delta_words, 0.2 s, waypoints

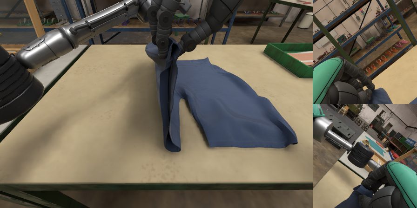R 23 73 181, -38 92 -2, -92 -38 -5, 0, tips 17 45 121, 22 60 126, 3 57 125, -13 53 122, -28 54 109. L 28 167 582, 15 88 46, -18 48 -86, 0, tips 17 -47 122, 26 -55 126, 4 -52 125, -12 -48 122, -27 -50 109. Base. Head 0 24. Camera 302, 0 69 72, 100 0 0

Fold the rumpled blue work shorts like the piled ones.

R right 1 tipaway 0t502522489i498482492m501492496r500500500l500500500 L right 1 down 1 away 1 tipaway 0t502476487i493519491m501507496r500500500l500500500 B504447500
